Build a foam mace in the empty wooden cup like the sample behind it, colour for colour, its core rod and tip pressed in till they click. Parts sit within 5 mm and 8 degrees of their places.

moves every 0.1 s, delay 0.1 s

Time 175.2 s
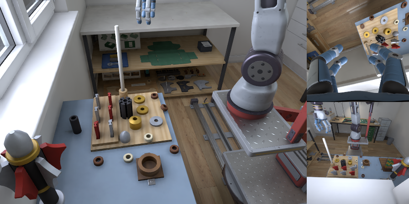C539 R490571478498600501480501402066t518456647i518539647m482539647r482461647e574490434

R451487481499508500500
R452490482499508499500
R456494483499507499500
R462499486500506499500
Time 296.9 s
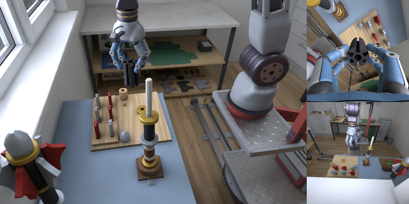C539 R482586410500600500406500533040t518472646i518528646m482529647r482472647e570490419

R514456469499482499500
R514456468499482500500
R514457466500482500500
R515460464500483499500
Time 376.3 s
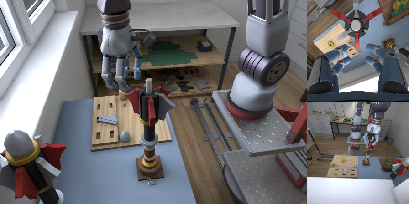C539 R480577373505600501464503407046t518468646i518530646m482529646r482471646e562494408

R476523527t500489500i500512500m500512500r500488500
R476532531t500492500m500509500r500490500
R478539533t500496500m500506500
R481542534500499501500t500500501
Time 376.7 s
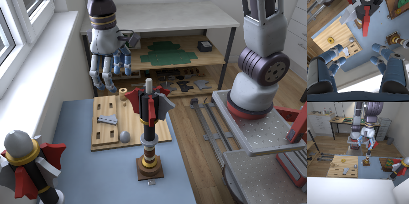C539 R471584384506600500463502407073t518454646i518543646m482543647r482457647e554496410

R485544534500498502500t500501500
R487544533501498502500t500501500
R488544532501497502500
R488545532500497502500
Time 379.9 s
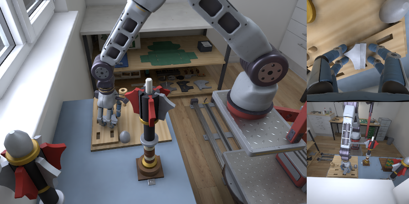C539 R455659421499600501472501404052t518466647i518534647m482534647r482466647e516523421

Rt500506500i500494500m500493500r500506500
Rt500509500i500491500m500490500r500510500
Rt500511500i500489500m500489500r500511500
Rt500506500i500495500m500495500r500505500
Rt500501499i500499499m500499499r500502499
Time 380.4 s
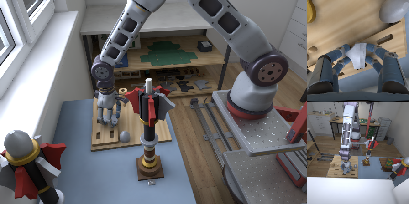C539 R455659421498600501472501404036t518475647i518527647m482526647r482473647e516523421

R500500500t500504498i500494498m500494498r500507498
hold
hold
Rt500502500m500494499
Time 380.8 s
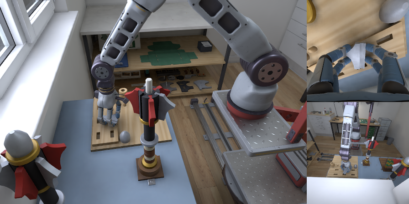C539 R455658421499600501472501404033t519477646i518526646m482526646r482474647e516523421

R500501500
hold
R500500500
R500498500
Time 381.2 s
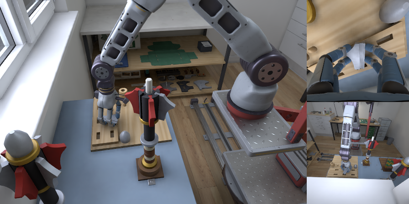C539 R455659421498600501472501404032t519477647i518524646m482524646r482474647e516523421

R500496500t500502499
R500493500i500497499
R500490500
R500486500
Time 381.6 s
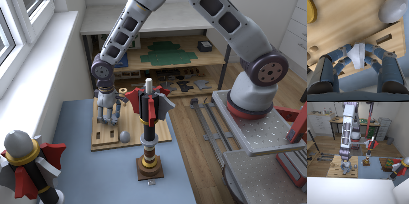C539 R455657421498600501472501404030t519477646i518524646m482524646r482475647e517522421

R500482500
R500478500i500498500
R499478500
R500486500
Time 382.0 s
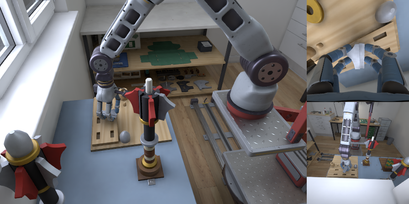C539 R455650421498600501472501404030t519478646i518523646m482524646r482475647e520518421

R500495500
hold
hold
B500505500
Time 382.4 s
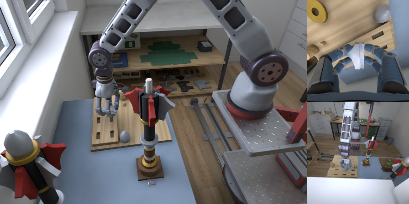C539 R455646421498600501472501404029t519478646i518523646m482524646r482476647e522516421

B500518500
B500533501
B500541501
B500538500
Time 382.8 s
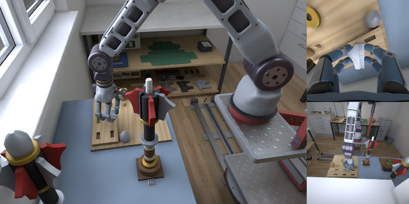C539 R456646412499600501472501404029t519478646i518523646m482524646r482476646e523517415

B500525500
hold
hold
hold
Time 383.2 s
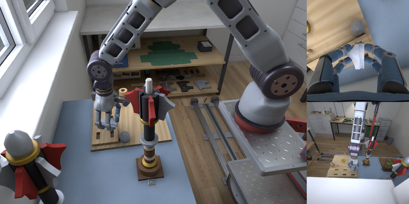C539 R458646403498600501472501404029t519478646i518523646m482524646r482476646e525517403

hold
hold
hold
R499495499500503499500
R498491498499507497500
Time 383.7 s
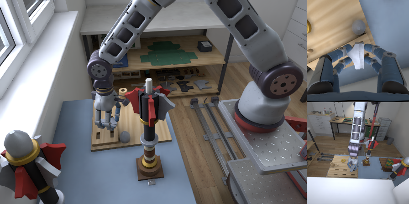C539 R457646404498600501472501404029t519478646i518523646m482523646r482476646e525517404

R496489497497514494500
R494489496496521491500
R491490496494527488500
R489492496491530487500
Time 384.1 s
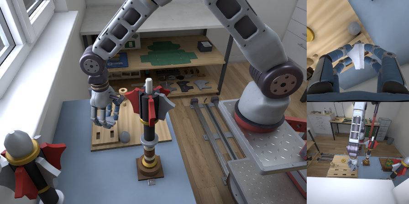C539 R456642402506600497454501411029t519478646i518523646m482523646r482476646e524518404

R487494499489531487500
R486495501487531488500
R486496503485531489500
R487496505484531491500
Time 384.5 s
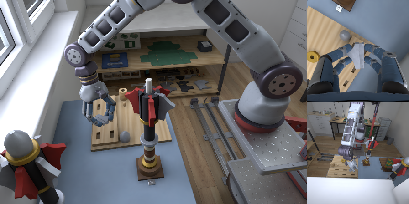C539 R451639401519595477421501439029t519478646i518523646m482523646r482476646e517525410

R487497507483530493500
R487497510482530495500
R489498512481530496500
R490498513480530498500
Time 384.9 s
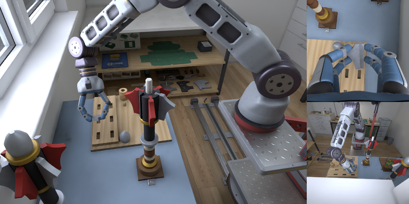C539 R446637403512584447402501479029t519478646i518523646m482523646r482476646e514531421

R492500514480530501500
R494500515481530503500
R496500516481530505500m501496498
R498501515482530507500
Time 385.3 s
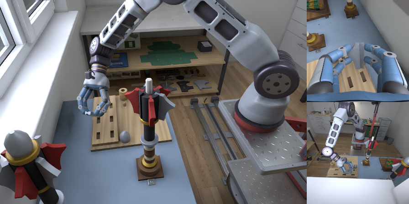C539 R442636408484565426403501522029t519478646i518523646m482523646r482476646e517531432

R500502515483530509500
R501503515484530510500
R502505514486531511500
R503507512488532512500
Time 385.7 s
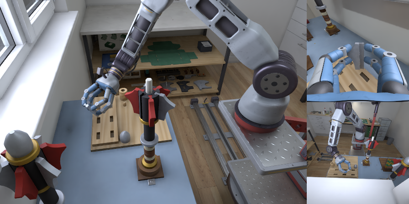C539 R440636414445542428421501561029t519478646i518523646m482523645r482476646e520530439

R505508511490532514500m501497500r501504499
R505510510491532514500r501504499
R505513508494530513500
R504515506496526511500m501496499r501504499
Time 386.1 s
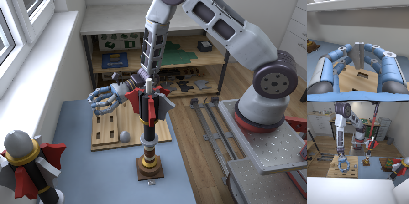C539 R441639420412518456455502590029t519478646i518523646m482523646r482477646e516535439

R503515503498518508500m501496499r501504499
R501513501499511505500m501496499r501504499
R500508500m501496499r501504499
Ri501499499m501496499r501504499
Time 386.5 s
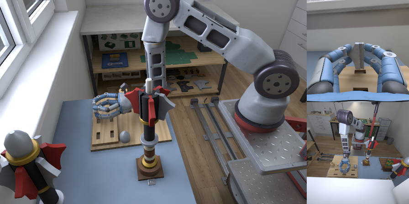C539 R442644422402506482482501598028t519478646i518523646m482523646r482477646e507546433

Ri501499499m501496499r501504499
Ri501499500m501496499r501504499
Ri501499500m501496499r501504499
Ri501499500m501496499r501504499
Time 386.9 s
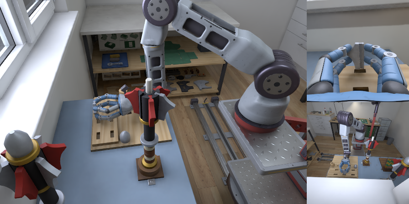C539 R442645422402506483483501598028t519478646i518523646m482523646r482477646e507547432

Ri501499500m501496499r501504499
Ri501499500m501496499r501504499
Ri501499500m501496499r501504499
Ri501499500m501496499r501504499
Ri501499500m501496499r501504499
Ri501499500m501496499r501504499
Ri501499499m501496499r501504499
Ri501499499m501496499r501504499
R500500501i501499500m501496499r501504499
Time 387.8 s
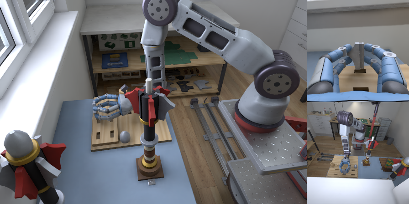C539 R442645422402506483483501598028t519478646i518522646m482523646r482477646e507547432

Ri501499500m501496499r501504499
R500500501i501499500m501496499r501504499
Ri501499500m501496499r501504499
Ri501499500m501496499r501504499
Ri501499500m501496499r501504499
R499502500i501499500m501496499r501504499
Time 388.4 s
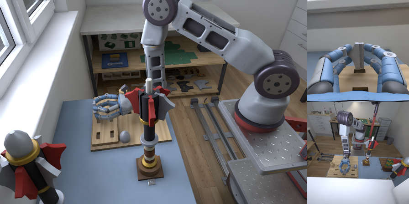C539 R442645423402506483483501598028t519478646i518523646m482523646r482477646e507547433

R498506500i501499500m501496499r501504499
R498508500499500500500i501499499m501496499r501504499
R499508500i501499499m501496499r501504499
R500507500i501499500m501496499r501504499
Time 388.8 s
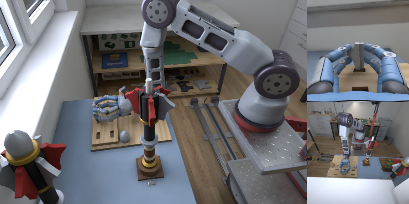C539 R442647423402505482483502598028t519478646i518522646m482523646r482477646e506549433

R500508500i501499500m501496499r501504499
R500507500i501499500m501496499r501503499
Ri501498500m501496499r501502499
Ri501498500m501496499r501502499
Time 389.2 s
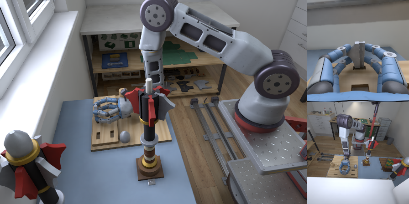C539 R442650423402505482483502598031t519477646i518523646m482523646r482477646e505552433

Ri501497499m501497499r501503499
hold
R500498500
R500495500
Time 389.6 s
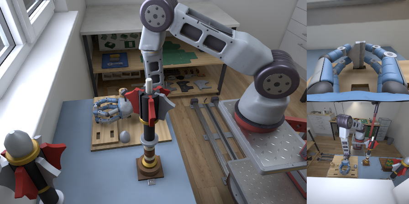C539 R442650423402505482483502598031t519477646i518524646m482523646r482476646e504553433

R500492499502500501500
R499493498505500501500
R499495498506500501500i501497500m501497500r501503500
Ri501497500m501497500r501503500
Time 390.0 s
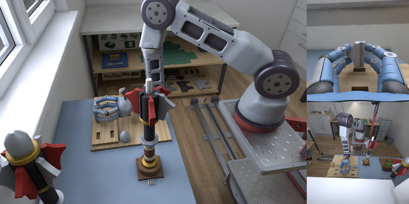C539 R441647422402505483483498598031t519477646i518523646m482523646r482477646e505550432

Ri501498499m501497499r501502499
Ri501498499m501496499r501502499
Ri501498499m501496499r501502499
Ri501498500m501497500r501502500
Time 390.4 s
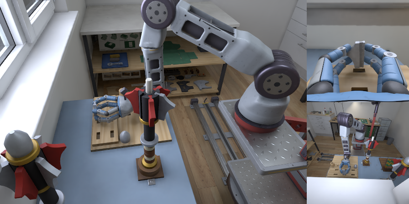C539 R441647422402505483483496598031t519477646i518523646m482523646r482477646e505550432

Ri501498500m501497500r501502500
Ri501498500m501497499r501502500
Ri501498500m501497499r501502500
Ri501498499m501497499r501502499
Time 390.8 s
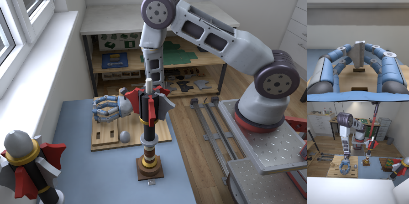C539 R441647422402505483483496598030t519477646i518523646m482523646r482477646e505550432

Ri501498499m501497499r501502499
R500501500i501498499m501497499r501502499
R499502501i501498499m501497499r501502499
R499504501i501498500m501498500r501502500
R500505500499500500500i501498500m501498500r501502500
R500506500i501498500m501498500r501502500
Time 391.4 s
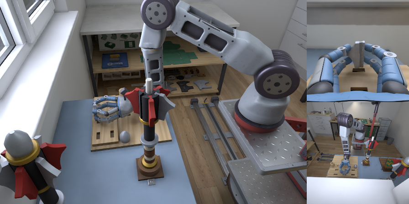C539 R441648422402505483483496598030t519477646i518523646m482522646r482477646e505550432

R500507500i502498500m501497499r501502500
R500507500i502498500m501497499r501502500
Ri502498499m501497499r501502499
Ri502497499m501497499r502502499
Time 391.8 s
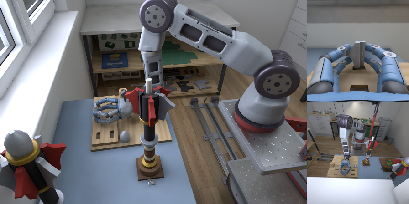C539 R441650422402505483483497598031t519476646i518523647m482523646r482477646e504553433

Ri502497499m501496499r502502499
Ri502497499m501496499r502503500
R500499500i502497499m501496499r502503500
R500496500i502496499m501496499r502503499
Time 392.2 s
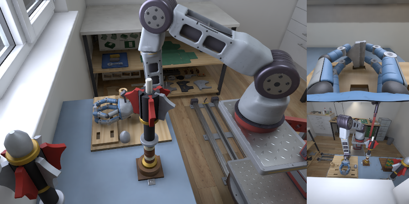C539 R441651422402505483483497598033t519476646i518525646m482524646r482476646e504553433

R499493499i502496499m501496499r502503499
R499492499501500500500i502496499m501496499r502503499
R499494499i502497499m501496499r502502499
Ri502497499m501496499r502502499
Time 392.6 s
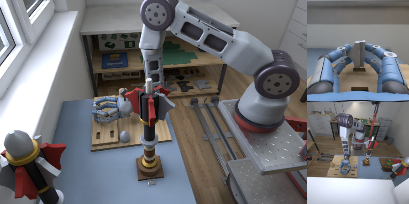C539 R441648422402505483483496598032t519476646i518524646m482524646r482477646e505551432

Ri502497499m501496499r502502499
R500500500i502497500m501496499r502502500
Ri502497500m501496499r502502500
Rt499504499i502497499m501496499r502502500
Ri502498499m501496499r502502499
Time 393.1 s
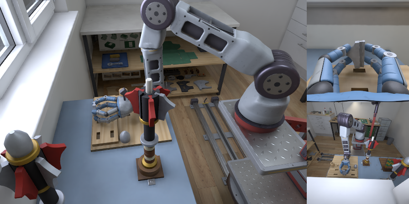C539 R441648422402505483483496598031t519476646i518523646m482523646r482477646e505550432

Ri502498499m501496499r502502499
Ri502498499m501496499r502501499
Rt500503500i502498500m501496499r502501500
Ri502498500m501496499r502501500
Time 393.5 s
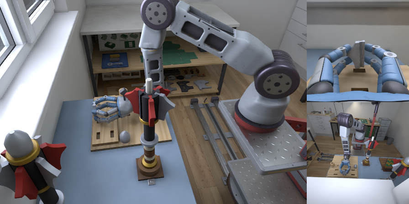C539 R441648422402505483483496598031t518477646i518523646m482523646r482477646e505550432

R500501500499501500500i502498499m501496499r502501500
R499502500497501500500t500503499i502497499m501496499r502502500
R499503501497500499500i502497499m501496499r502502500
R500504501i502498500m501497499r502502500
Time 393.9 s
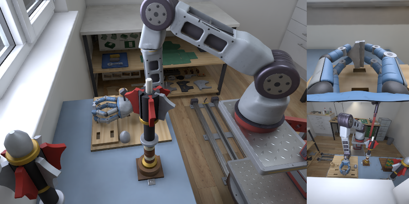C539 R441648422402505483483498599031t518477647i518523646m482523646r482477646e505551431

R500506501499500500500i502498499m501497499r502502499
R500508500i502498499m501497499r502501499
R500507500i502498499m501497499r502501499
Ri502497500m501497500r502501500
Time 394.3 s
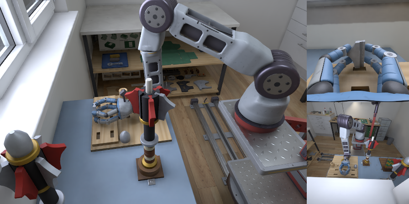C539 R441650422402505483483500599031t519477646i518524646m482523646r482477646e504553432

Ri502497499m501496499r502502500
Ri502496499m501496499r502502500
Ri502496499m501496499r502502500
R500499500i502496499m501496499r502502499
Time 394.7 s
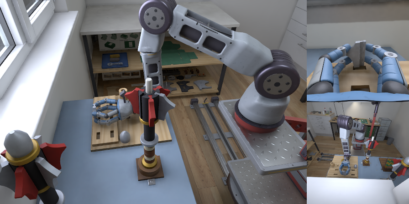C539 R441651422402505483483500599033t519476647i518525646m482524646r482476646e504554432

R500495500i502496499m501496499r502503499
R500493499501500500500i502496499m501496499r502503499
R499493499503500500500i502497500m501496499r502502500
R498495499504500500500i502497500m501496499r502502500
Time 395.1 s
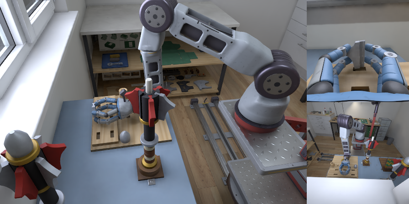C539 R441650422402505483483500599032t519476647i518524646m482524646r482477646e504552432

Ri502498500m501496499r502502500
R499499500i502498499m501496499r502502499
Ri502498499m501496499r502501499
Ri502498500m501496499r502501500
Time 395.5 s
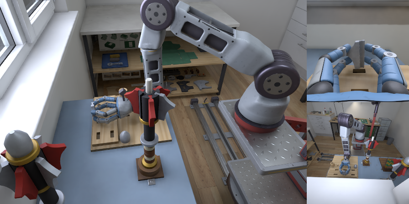C539 R440648422402506483483496599031t519476647i518523646m482524646r482477646e505550431

Ri502498500m501496499r502501500
Ri502498500m501496499r502501500
Ri502498499m501496499r502501500
Ri502498499m501496499r502501500
Ri502498499m501496499r502501500
Ri502498500m501496499r502502500
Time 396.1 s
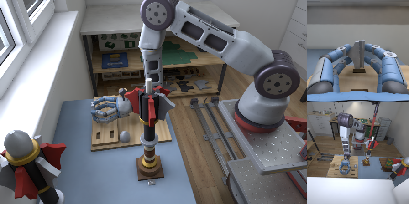C539 R440648422402506483483496599031t519476647i518523646m482523646r482477646e505550431

R501500500500501500500i502498500m501497499r502502500
R502500500499502500500i502498500m501497499r502501500
R503501499499504499500i502498500m501497500r502501500
R504501499499505499500i502498500m501497500r502501500
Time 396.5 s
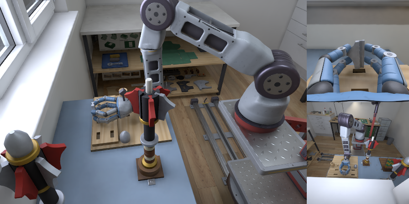C539 R440648422401506485485497599030t519476646i518523646m482523646r482477646e505550431

R504500499500504499500i502498499m501497499r502501499
R503500500500503499500i502498499m501496499r502501499
Ri502498500m501496499r502501500
R500501500499501500500i502499500m501497499r502501500
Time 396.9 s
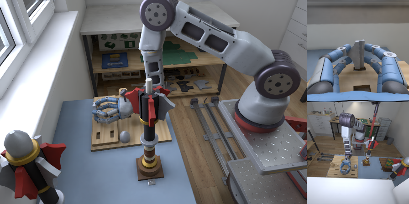C539 R442648422401507491490498599030t519477646i518523646m482523646r482477646e504550428

Ri502498500m501497499r502501500
R500500500i502498499m501497499r502501500
Ri502498499m501497499r502501500
Ri502498500m501497500r502501500
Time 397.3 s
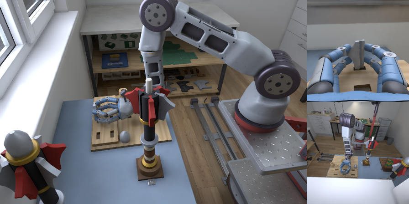C539 R442649422401507491491498600030t519477646i518523646m482523646r482477646e504550427

Ri502499500m501497500r502501500
Ri502499500m501497499r502501500
Ri502498500m501497499r502501500
Ri502498500m501497499r502501500
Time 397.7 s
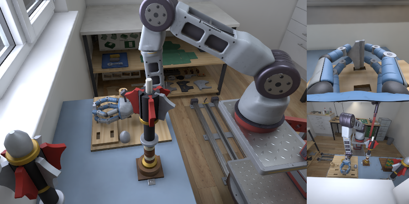C539 R442648422401507491491498600030t519477646i518523646m482523646r482477646e504550427

Ri502498499m501497499r502501499
R500501500i502498499m501497499r502501499
R500502500i502499499m501497499r502501500
R500503500i502499500m501497499r502501500
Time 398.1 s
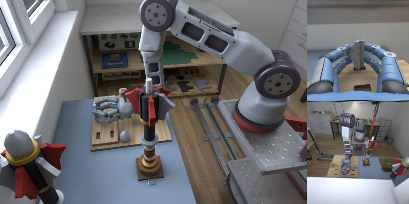C539 R442649422401507491491498600030t519477646i518523646m482522646r482477646e504550427

R500503501i502499500m501497499r502501500
R500503501i502498500m501498500r502501500
R500503500i502498500m501498500r502501500
R500503500i502498500m501497500r502501500
